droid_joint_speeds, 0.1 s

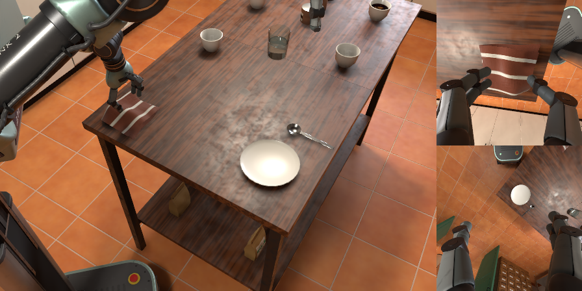R joints 110 -20 6 8 -115 -68, 622 -14 592, 0 0 -100, 0 100 0, 126, tips 0 -75 146, 12 74 147, -12 74 147. L joints -33 38 128 24 -88 68, 271 355 97, 6 11 -99, -70 -70 -12, 61, tips 0 40 145, 12 -38 146, -12 -38 147. Torso joints 941. Camera 357 -608 951, 13 64 -76, 98 -21 -1

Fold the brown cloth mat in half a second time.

[0.00, 0.00, 0.00, 0.00, 0.00, 0.00, 0.00, 0.000, 0.000, 0.000, 0.000, 0.000, 0.000, 0.000, 0.000, 0.000, -0.03, -0.04, -0.01, -0.04, 0.02, -0.02, 0.48, 0.000, 0.041, 0.000, 0.000, -0.046, 0.000, 0.000, -0.039, 0.001, 0.000]
